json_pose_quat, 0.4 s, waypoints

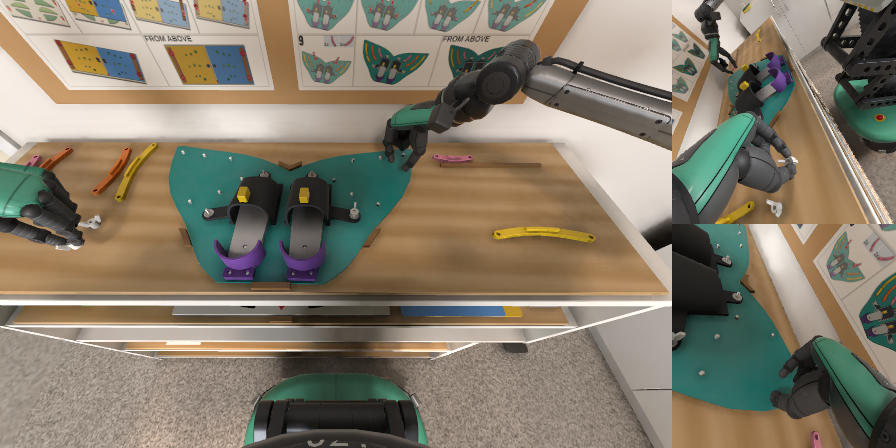R 563 -128 49, 0 -1 -100, 72 69 0, 10, tips 15 29 125, 15 65 126, 6 44 74, -10 41 66, -21 39 60. L 361 397 76, 0 0 -100, -13 99 0, 2, tips 15 -34 124, 16 -57 125, 7 -45 63, -10 -42 57, -22 -41 51. Base. Head 0 43. Camera 172 0 386, 57 0 -82, 0 -100 0
{"right": {"position": [0.563, -0.128, 0.049], "rotation": [0.001, 0.393, 0.920, -0.002], "gripper": 0.010, "thumb": [0.015, 0.029, 0.125], "index": [0.015, 0.065, 0.126], "middle": [0.006, 0.044, 0.074], "ring": [-0.010, 0.041, 0.066], "little": [-0.021, 0.039, 0.060]}, "left": {"position": [0.361, 0.397, 0.076], "rotation": [0.001, 0.066, -0.998, -0.001], "gripper": 0.002, "thumb": [0.015, -0.034, 0.124], "index": [0.016, -0.057, 0.125], "middle": [0.007, -0.045, 0.063], "ring": [-0.010, -0.042, 0.057], "little": [-0.022, -0.041, 0.051]}, "base": [0.000, 0.000, 0.000], "head": [0.000, 0.748]}

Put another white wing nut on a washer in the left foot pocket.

{"right": {"thumb": [0.016, 0.029, 0.125], "index": [0.015, 0.064, 0.126], "little": [-0.021, 0.039, 0.059]}, "left": {"position": [0.425, 0.278, 0.077], "rotation": [0.001, 0.067, -0.998, 0.000], "gripper": 0.001, "thumb": [0.016, -0.046, 0.120], "index": [0.018, -0.046, 0.121], "middle": [0.007, -0.044, 0.064], "ring": [-0.010, -0.042, 0.056], "little": [-0.021, -0.041, 0.051]}, "head": [0.000, 0.746]}
